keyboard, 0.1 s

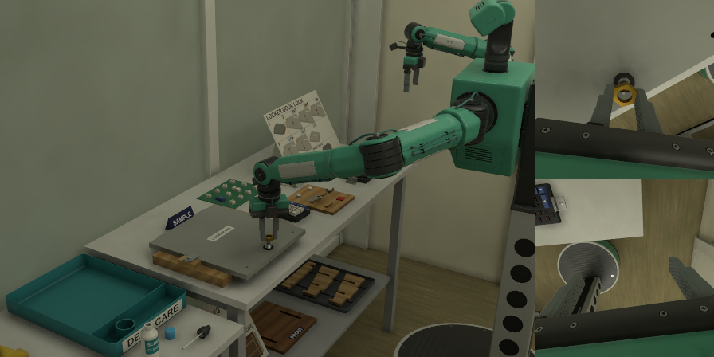R 571 700 2650, -1 100 0, 46 1 89, 110. L 4 938 1816, -1 100 0, 97 0 23, 27. Base. Camera 1887, 0 38 92, 100 0 0

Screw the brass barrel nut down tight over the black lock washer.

L> f3 x10
